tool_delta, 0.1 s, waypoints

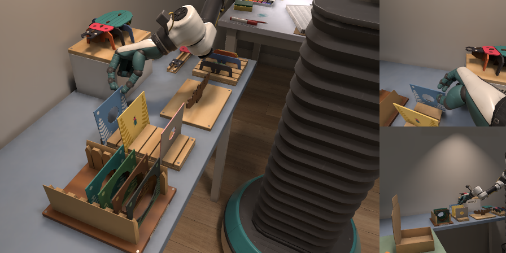R -155 439 649, -31 76 -57, -92 -8 39, 12, tips 15 33 124, 24 60 125, 7 60 125, -10 40 66, -21 39 60. Base. Camera 540, 3 65 76, 100 -4 0

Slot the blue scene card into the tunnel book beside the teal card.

R497500504500501500501t500500500i500500500m500501500r500500499l500500500 B500499500
